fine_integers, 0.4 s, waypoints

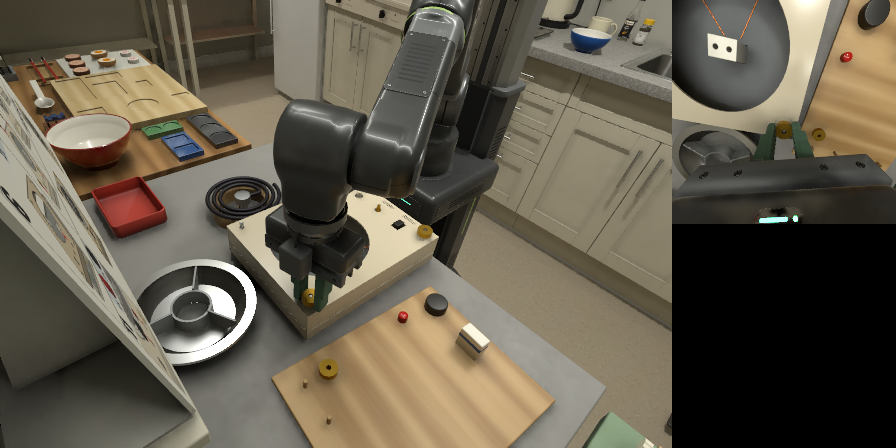R 625 250 934, 0 0 -100, -27 96 0, 22. Base. Camera 842 507 1345, -53 -55 -65, -76 65 8
62507,24977,93351,-4248,31113,-29,2212,0,0,0

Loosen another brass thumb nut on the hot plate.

62531,24954,93287,-4881,31030,-40,3378,-10,6,-7
